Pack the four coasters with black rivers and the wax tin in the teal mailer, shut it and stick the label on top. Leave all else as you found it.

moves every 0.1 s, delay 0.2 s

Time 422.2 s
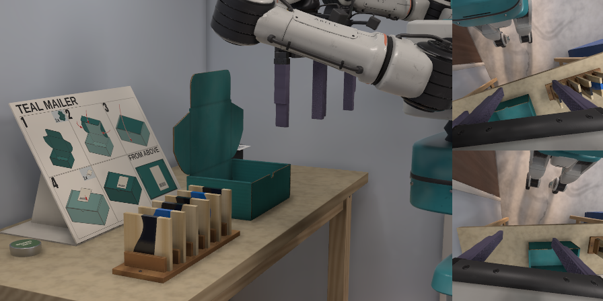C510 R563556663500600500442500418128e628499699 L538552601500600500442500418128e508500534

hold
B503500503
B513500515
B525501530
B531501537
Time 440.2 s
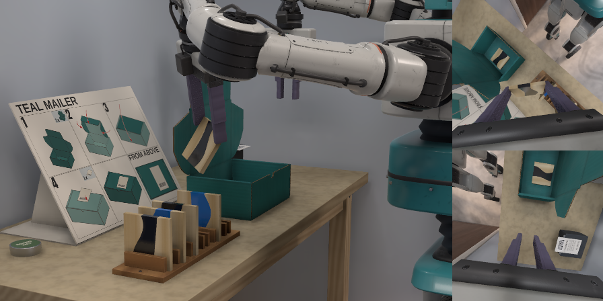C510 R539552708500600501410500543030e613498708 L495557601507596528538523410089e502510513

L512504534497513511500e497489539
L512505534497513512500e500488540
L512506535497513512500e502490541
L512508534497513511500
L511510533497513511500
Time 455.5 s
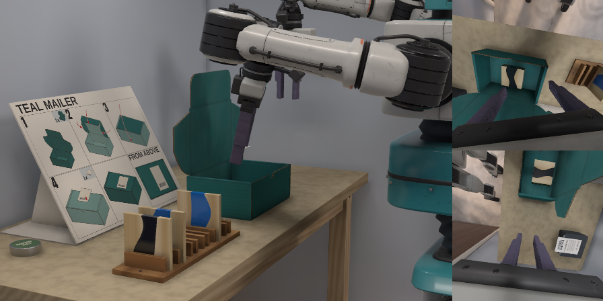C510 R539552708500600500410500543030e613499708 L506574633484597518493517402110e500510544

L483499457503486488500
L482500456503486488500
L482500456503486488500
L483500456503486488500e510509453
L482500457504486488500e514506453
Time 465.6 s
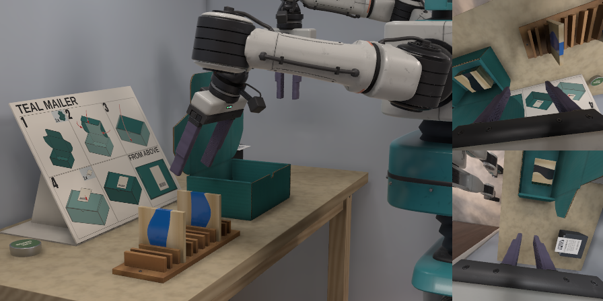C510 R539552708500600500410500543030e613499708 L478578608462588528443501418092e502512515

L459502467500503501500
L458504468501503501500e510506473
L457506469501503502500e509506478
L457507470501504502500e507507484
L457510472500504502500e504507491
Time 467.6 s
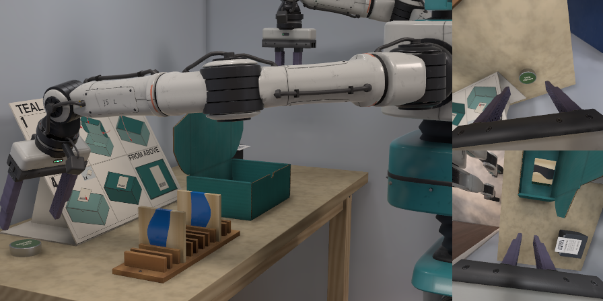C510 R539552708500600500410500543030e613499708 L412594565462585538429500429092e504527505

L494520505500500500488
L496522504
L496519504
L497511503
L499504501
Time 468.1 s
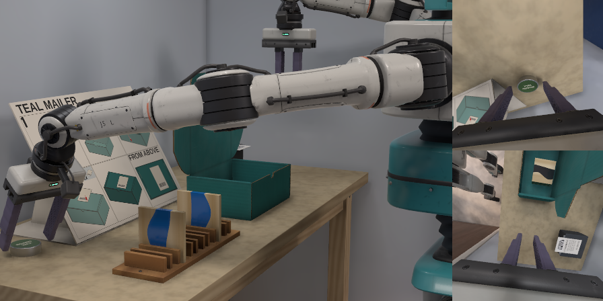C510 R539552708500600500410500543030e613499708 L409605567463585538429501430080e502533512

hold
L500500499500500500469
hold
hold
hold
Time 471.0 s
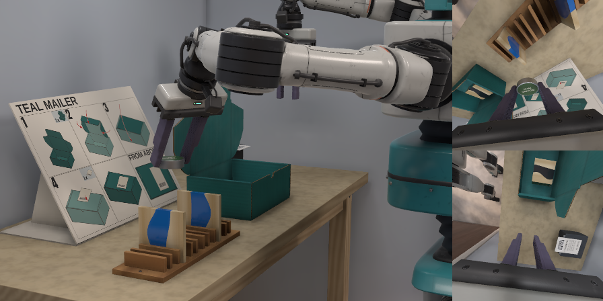C510 R539552708500600500410500543030e613499708 L478571600471585544417500445055e508515498

L533503542500504500500
L530505544500504499500
L526505546501504500500
L522507548501504500500
L517508549501504500500e497500550
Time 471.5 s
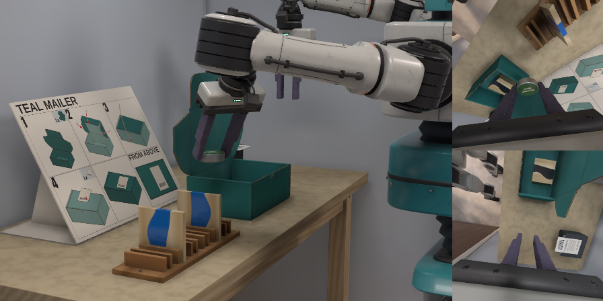C510 R539552708500600501410500543030e613499708 L496573624474585545413500450055e500511522

L514509550501503500500e500502549
L511510550501503500500e503505547
L509510545501503500500e506506543
L507507537501503500500
L504504521
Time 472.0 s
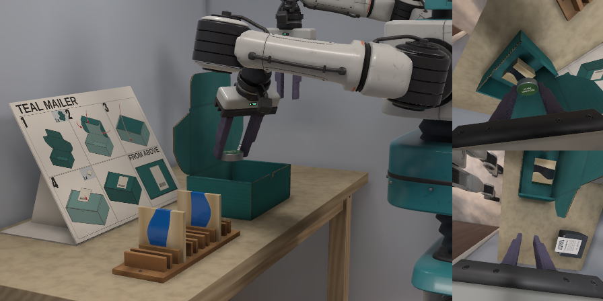C510 R539552708500600501410500543030e613499708 L504578651477585547410500456055e501513549

hold
hold
hold
L500511500
L500523500
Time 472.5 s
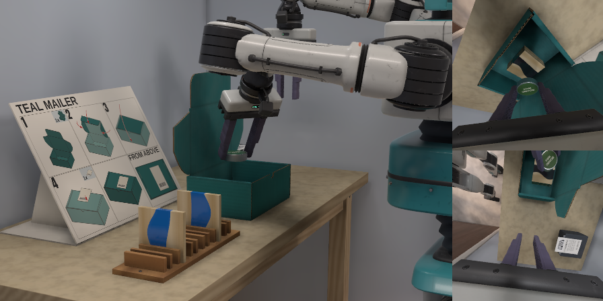C510 R539552708500600500410500543030e613499708 L505580659478585549409501458055e502514553

L499530500
L499531500
L500525500
L500517499500500501521e501505504
L500508499
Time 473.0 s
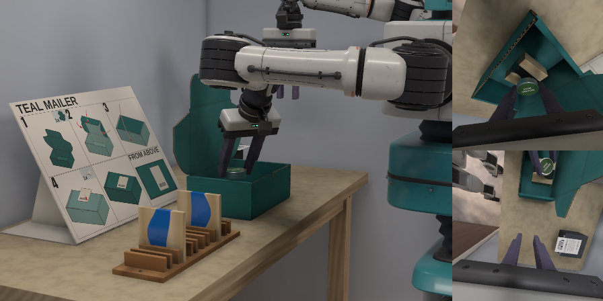C510 R539552708500600500410500543030e613499708 L505593659478585548409501458055e501522555

hold
hold
hold
hold
hold
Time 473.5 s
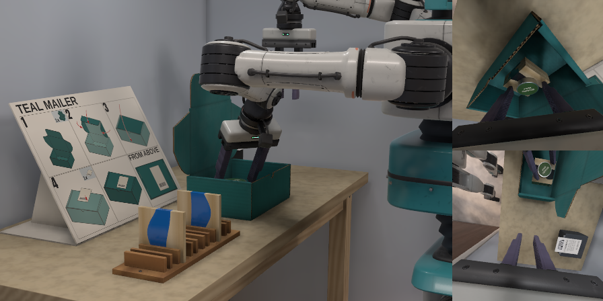C510 R539552708500600500410500543030e613498708 L505596659477584549409500458076e501522555

hold
R489493496 L503485498499501500500
R476487492 L506469496499502500489
R465488487 L506459492496505500500
R458492485 L506454488493510499478
R455498484 L506452486491513499500
R456504484 L505452485490514500489e505471496
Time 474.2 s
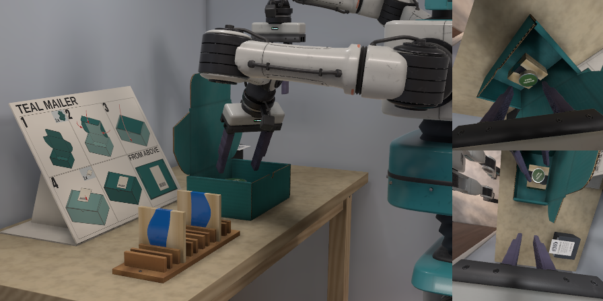C510 R528547704500600500410500543030e598496701 L508582656480586546407498464061e501513552

R462509487 L503452484490514500500
R471511491 L501454483490514500492
R484507495 L496459481489515500500
R494502499 L491465480489515500495
L483473477490515500500
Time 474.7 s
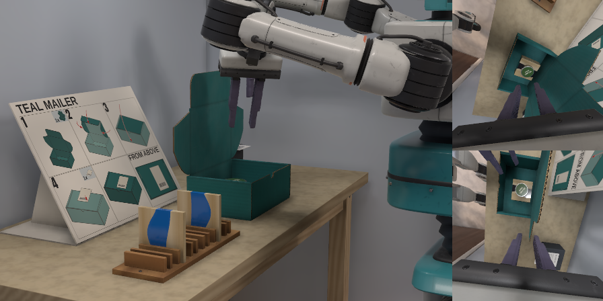C510 R508550697501600500410501543030e581499687 L509556647491594534401494490035e504500551

L475481474490515501500e502491497
L466491472490514501500e501495497
L460499472490514500500e500500500
L457505479489515500500
R500500500 L458509488490514501500
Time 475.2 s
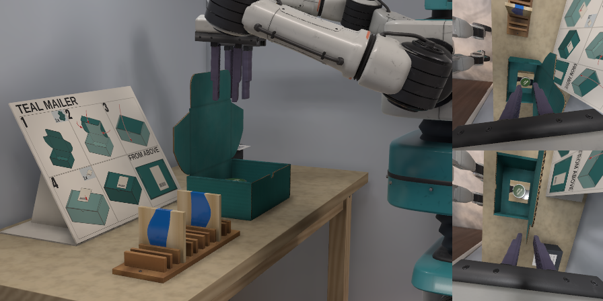C510 R508551697500600500410500543030e581499687 L496545633499599517402495520030e505497549

L465513502491512501500
L472514512493510502500
L485510511496506502500
hold
hold
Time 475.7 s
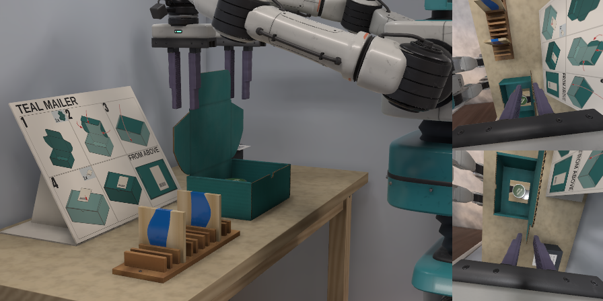C510 R507551697500600500410500543030e581499687 L477550631501600501409501542030e509501566

L499500500500500501500
L499500501
hold
R500502500500500500497 L500502501500500500497
R501511500500500500497 L500511501500500500497
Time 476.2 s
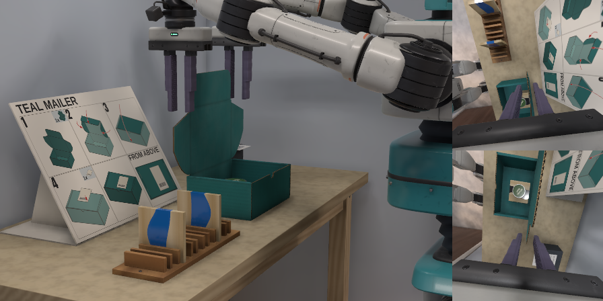C510 R508551697500600500410500543030e581499687 L477551631500600500410500543030e509501566

R501521501 L500521501
R500525501 L500525501
R500523501499500500497 L501524500
R501514500 L501514500
R501505499500500500500 L500504500
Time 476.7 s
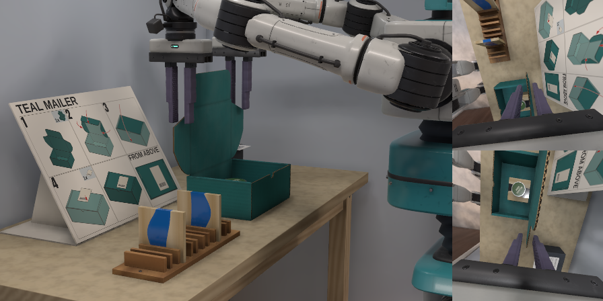C510 R508560697500600500410500543026e582503691 L477560632500600500410500543027e507506564

R500500500
R500500500500500500474 L500500500500500500473
R500500500
hold
hold
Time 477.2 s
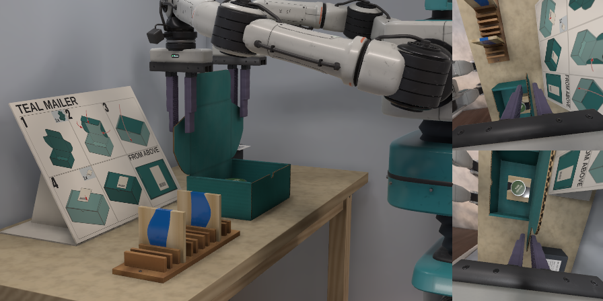C510 R508562697500600500410500543002e582504692 L477562632500600500410500543027e507507564

hold
hold
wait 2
R502500499500506500500 L502500499500495500500
R503500498500512500500 L504500498500489500500e499496496
R504500497500515500500 L505500498500484500500e499495495
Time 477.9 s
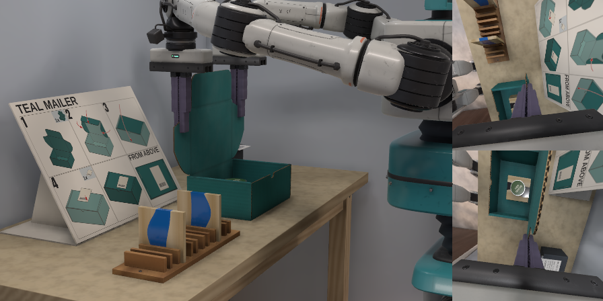C510 R508562697500600500410500544002e583503692 L477562632500600500409500542002e506506563

R505500496500517500500 L506500498500482500500
R505500496500519500500 L506500499500482500500
R505500495500519499500 L506500499500482499500
R504500495500519499500 L507500500500481499500
R504500495500519500500 L507500500500481499500
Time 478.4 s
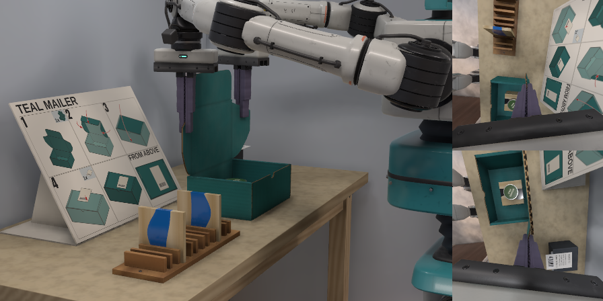C510 R511562695500600500428499570002e586502694 L480562631499600500401499512002e506505561

R503500495500518500500 L507500501500482500500
R503500495500518500500e502494500 L507500501500482500500
R503500494500519500500 L507500502500481499500
R502500494500519500500 L506500502500481499500e502495501
R502500494500519500500 L506500503500482500500
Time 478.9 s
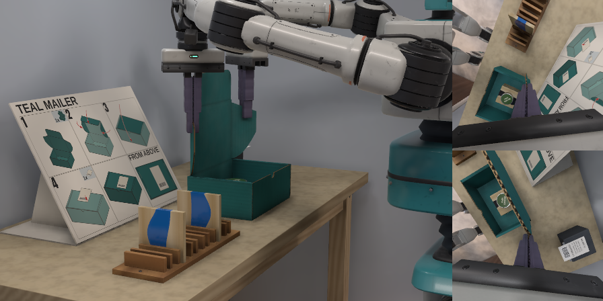C510 R513562692500600500457500590002e588500695 L484562631500600500403500476002e505505560

R501500494500519500500 L506500503500482500500
R501499494500518500500 L506500503500481499500
R500499494500518499500 L506500504500481499500
R500500494500519500500 L506500504500482500500
R500500493500519500500 L505500504500482500500
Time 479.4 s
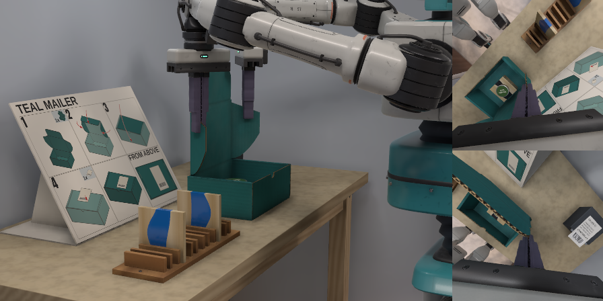C510 R514562689500600500491500600002e588499695 L487562633500600500417500444002e506503561

R500500494500518500500 L505500504500482500500
R499500494500518500500 L504500505500482500500
R498500494500519500500 L504500505500482500500
R498500494500518500500 L504500505500482500500e503495504
R500501493501517502500 L505501504501483502500
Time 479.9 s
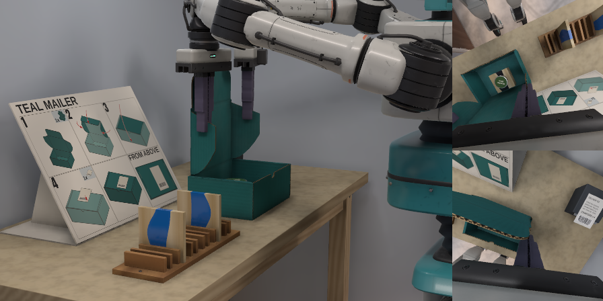C510 R513562685500600500526500596002e588498694 L489562635500600500442500419002e507503563

R503502493502515505500 L507502502503485505500
R508505494505509510500 L510505499505491510500
R512507494507503514500 L512507495507497514500
R514509494508500516500e535492517 L514509493508500516500
R513510494508500516500e532493513 L513510493508500516500
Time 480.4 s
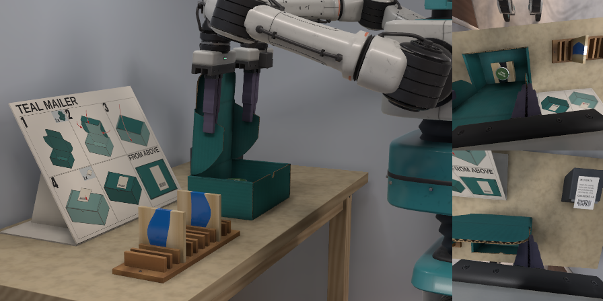C510 R515564682488599506549501587002e598495700 L493564636487599506464501407002e506499556

R513511494508500515500 L512511493508500515500
R512512495508501514500 L512513494508500515500
R511513495508501514500 L511514494508499515500e503494500
R511513496507500514500 L510514494507499515500
R509512497506500513500 L509513495507500513500
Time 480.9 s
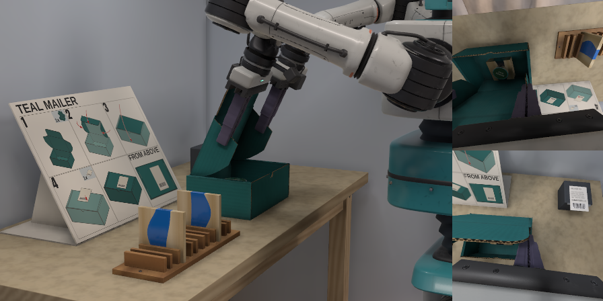C510 R522570679457588521548503587002e612494706 L500570633457588521462503407002e506495549

R506510497505501511500 L507511496506500511500
R503506498503501506500 L503507498503499506500
hold
L500501500
L500501500501500500500
